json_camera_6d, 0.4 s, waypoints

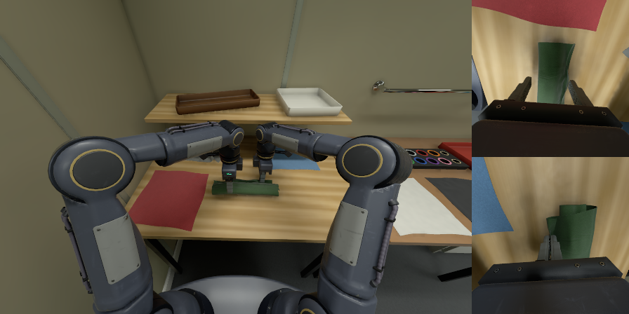R 114 96 686, 0 82 57, -2 57 -82, 2. L -22 95 622, -1 74 67, 2 -67 74, 76. Base. Head 0 42. Camera 549, 0 -74 -67
{"right": {"position": [0.114, 0.096, 0.686], "rotation": [1.000, 0.013, -0.019, -0.023, 0.573, -0.819], "gripper": 0.002}, "left": {"position": [-0.022, 0.095, 0.622], "rotation": [-1.000, -0.021, 0.014, 0.024, -0.674, 0.738], "gripper": 0.076}, "base": [0.000, 0.000, 0.000], "head": [-0.001, 0.735]}

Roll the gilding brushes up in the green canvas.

{"right": {"position": [0.114, 0.096, 0.686], "rotation": [1.000, 0.013, -0.019, -0.023, 0.573, -0.819], "gripper": 0.003}, "left": {"position": [-0.020, 0.098, 0.620], "rotation": [-1.000, -0.021, 0.015, 0.025, -0.673, 0.739], "gripper": 0.076}, "base": [0.000, 0.000, 0.000], "head": [-0.001, 0.736]}
